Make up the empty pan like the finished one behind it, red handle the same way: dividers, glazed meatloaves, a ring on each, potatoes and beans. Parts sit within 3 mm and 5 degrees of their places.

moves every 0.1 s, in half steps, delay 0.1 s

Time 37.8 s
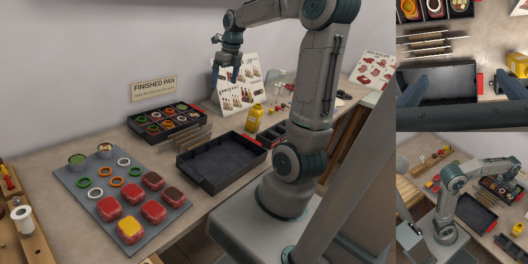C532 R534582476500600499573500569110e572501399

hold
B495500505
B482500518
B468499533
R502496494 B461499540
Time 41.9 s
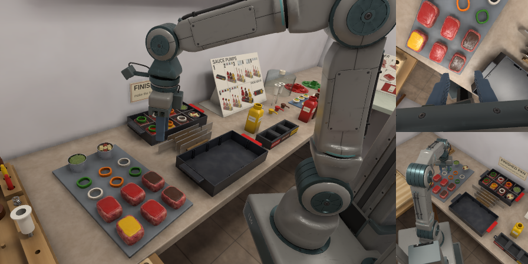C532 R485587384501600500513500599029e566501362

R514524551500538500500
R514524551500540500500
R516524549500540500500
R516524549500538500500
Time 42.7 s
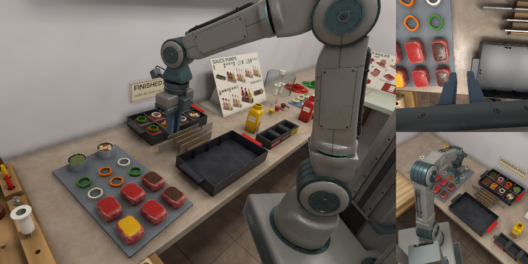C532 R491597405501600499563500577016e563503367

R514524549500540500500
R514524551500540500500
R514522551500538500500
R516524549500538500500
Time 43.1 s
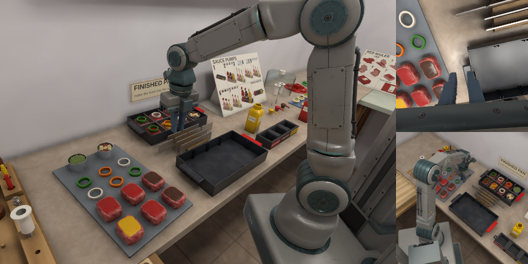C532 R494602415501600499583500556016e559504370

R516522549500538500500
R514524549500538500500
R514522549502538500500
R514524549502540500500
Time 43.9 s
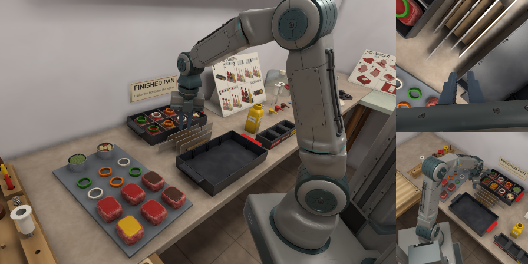C532 R500612435501600499600499504016e551508378

R514524549500538500500
R514524549502538500500
R516522549502540500500
R516522547500540500500
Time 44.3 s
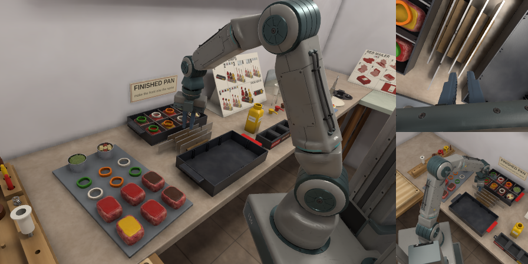C532 R503617445501600500597499476016e546512383

R514524549500538502500
R514524551500538500500
R514524549500538500500
R514522549502538500500
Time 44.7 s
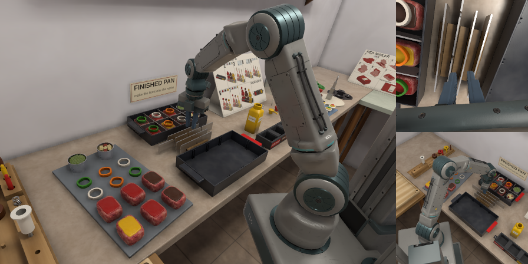C532 R506621456501600499587499450016e542516389

R514522547502538500500
R514520543500534500500
R509514526500520500500
hold
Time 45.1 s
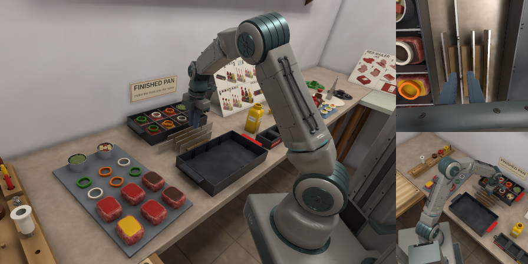C532 R509626465501600499571499430016e538521395

hold
hold
R500516500
R500532500
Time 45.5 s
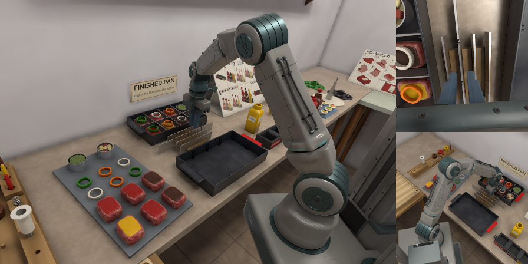C532 R509626465500600500571499429016e537522395

R500542500
R500538500
R500528500
R500514500
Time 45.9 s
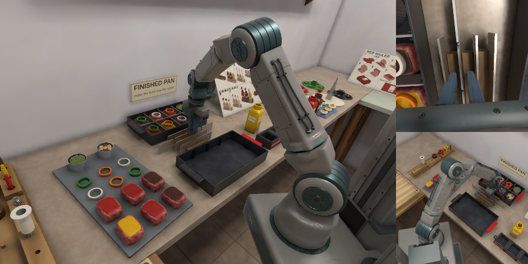C532 R509634465501600499571499429016e535525398

R500504500
hold
R500500500500502502484
hold
R500500500500500500500
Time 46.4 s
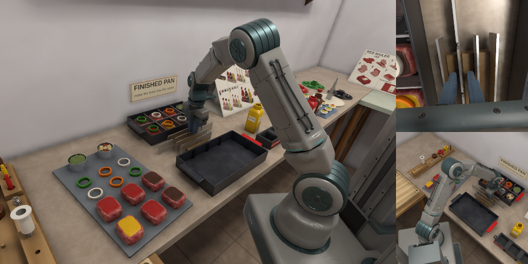C532 R509635465500600500570500429008e535525398

hold
R500496500
R500474500
R504446496
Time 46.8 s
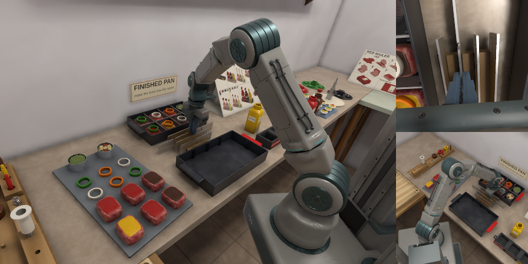C532 R509635465500600499570500429002e535525398

R521428481
R540426464500502500500
R561444445
R573468433500502500500
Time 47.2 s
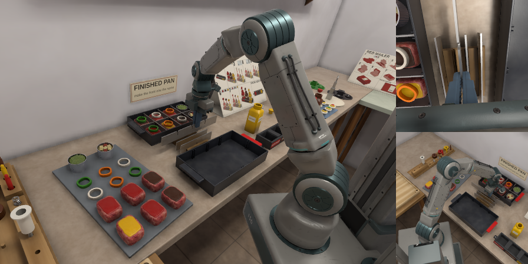C532 R513623462500600500570500429002e541518392

R582488426
R584496426500502500500
R582502426
R579506430498502500500
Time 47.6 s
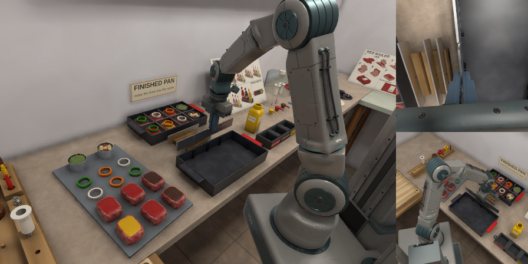C532 R529618447500600500569501428002e555507380

R565512441
R548518456
R525514475
hold
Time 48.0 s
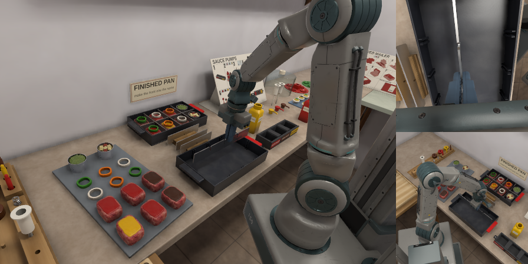C532 R543621435499600500569500427002e566503374

hold
hold
hold
R502506500
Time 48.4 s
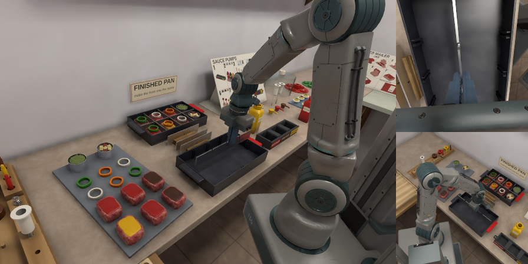C532 R544622433500600500569500427002e567503373

R504514500500502498500
R504520500
R502520500
R502522500
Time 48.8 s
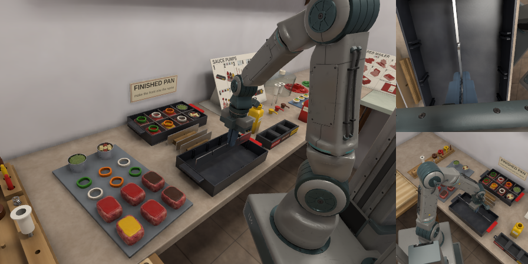C532 R544624434501600500568499427002e565503375

R500526500
R500534500
R500538500
R500534500
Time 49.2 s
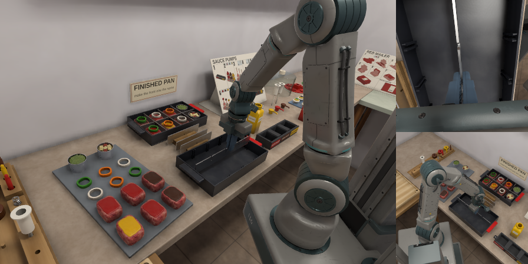C532 R544630433501600500568500427002e561505378

R500526498
R500516498
R500510500
hold
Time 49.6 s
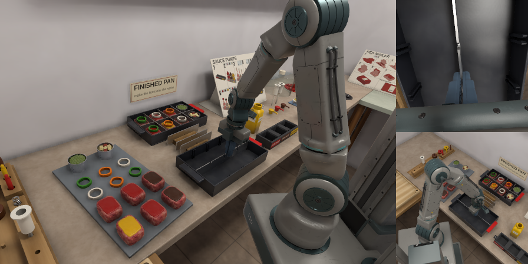C532 R544636433500600500568499427002e557507381

hold
hold
R500502500500500500510
hold
hold
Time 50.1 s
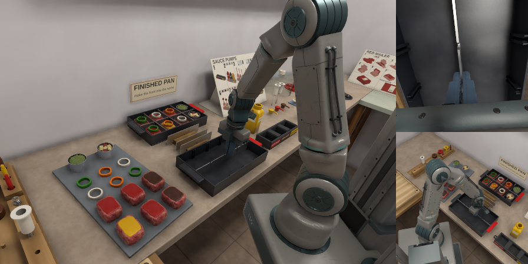C532 R544636433500600499568499427004e557507382

hold
R502494500
R502482500
R500468500
